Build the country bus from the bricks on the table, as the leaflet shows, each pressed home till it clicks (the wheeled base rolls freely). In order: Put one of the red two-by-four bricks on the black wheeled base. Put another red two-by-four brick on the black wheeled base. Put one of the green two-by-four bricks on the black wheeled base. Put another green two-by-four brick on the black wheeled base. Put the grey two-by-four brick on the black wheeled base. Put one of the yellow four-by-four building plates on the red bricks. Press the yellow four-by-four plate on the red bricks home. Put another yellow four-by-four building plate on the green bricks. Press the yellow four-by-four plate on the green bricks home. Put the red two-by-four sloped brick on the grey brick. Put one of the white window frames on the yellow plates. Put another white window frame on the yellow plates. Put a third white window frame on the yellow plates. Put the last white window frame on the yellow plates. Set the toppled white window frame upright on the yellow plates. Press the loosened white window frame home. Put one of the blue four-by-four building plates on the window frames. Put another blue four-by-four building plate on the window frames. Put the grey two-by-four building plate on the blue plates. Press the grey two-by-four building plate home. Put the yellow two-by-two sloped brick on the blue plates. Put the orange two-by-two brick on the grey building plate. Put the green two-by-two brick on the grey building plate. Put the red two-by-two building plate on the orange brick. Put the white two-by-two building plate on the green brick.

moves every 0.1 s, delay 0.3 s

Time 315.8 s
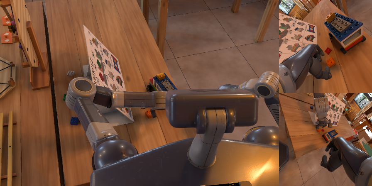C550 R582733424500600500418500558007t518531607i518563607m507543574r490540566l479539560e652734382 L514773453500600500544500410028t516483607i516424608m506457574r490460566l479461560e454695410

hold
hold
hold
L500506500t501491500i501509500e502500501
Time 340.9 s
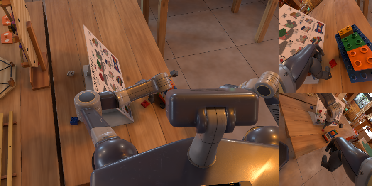C550 R582733424500600500418500558007t518531607i518563607m507543574r490540566l479539560e651734382 L509771468500600499567499425028t516483607i517423608m507456574r490460566l479461560e457711410

L500508499500499500500
L500502499
hold
hold
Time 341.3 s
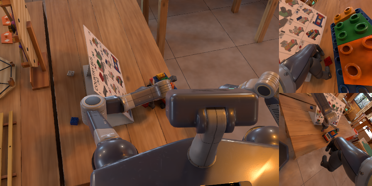C550 R582733424500600500418500558007t518531607i518563607m507543574r490540566l479539560e651734382 L509781468500600500574500432028t516483607i517423608m507456574r490460566l479461560e461718411

L499503499t501495500i500505500
L498507500501500500500t502487500i501512500
L499507500i501512500
L499504499i501511500
Lt500500499i501503498
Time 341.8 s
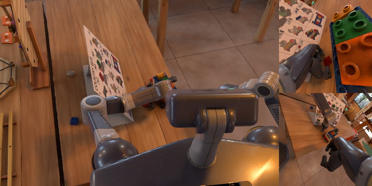C550 R582733424500600500418500558007t518531607i518563607m507543574r490540566l479539560e651734382 L509781468500600500573500432027t516482607i517425608m507456574r490460566l479461560e462718410

Lt500499497i502508495m500500498r500500498l500500498
L500503499t500493496i503512493m500500497r500500497l500500497
Lt500490497i502513494m500500497r500500497
Lt500489496i502515493m500500497r500500497l501500497
